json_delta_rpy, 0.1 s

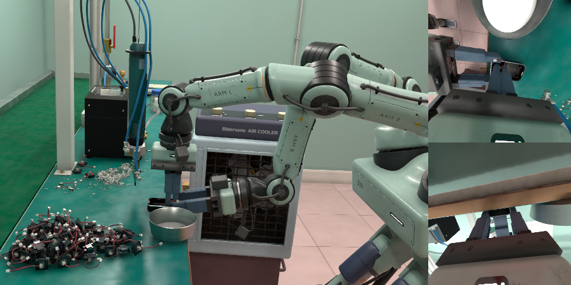R 513 41 18, 98 -6 -20, 6 100 0, 43. L 530 39 28, 0 0 -100, 100 -6 0, 4. Camera 567 1010 451, -12 -95 -28, -99 10 7

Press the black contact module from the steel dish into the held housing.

{"right": {"grip": 0.42}, "left": {"position": {"x": -0.1, "y": -0.6, "z": -0.5}, "grip": 0.06}}
